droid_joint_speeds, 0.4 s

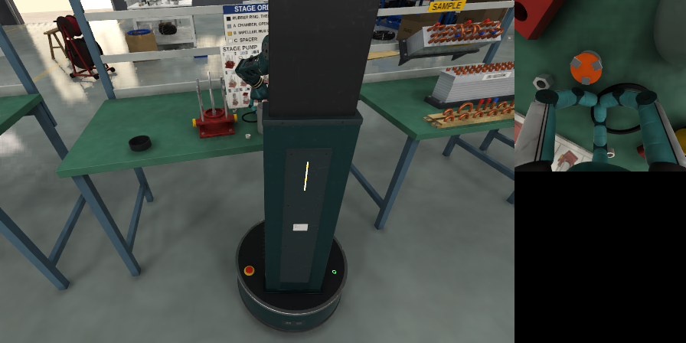R joints -34 16 55 -41 -77 -76, 419 141 778, 0 0 -100, -52 86 0, 4, tips 0 -14 136, 8 4 137, -7 4 137. Torso joints 811. Base. Camera -720 102 1328, 79 5 -62, 3 -100 -3

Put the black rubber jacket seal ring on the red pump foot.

[0.00, -0.03, 0.11, 0.01, -0.06, -0.05, 1.00, 0.000, 0.000, 0.000, 0.000, 0.000, 0.000, 0.000, 0.000, 0.000, 0.000, 0.000, 0.000, 0.000]
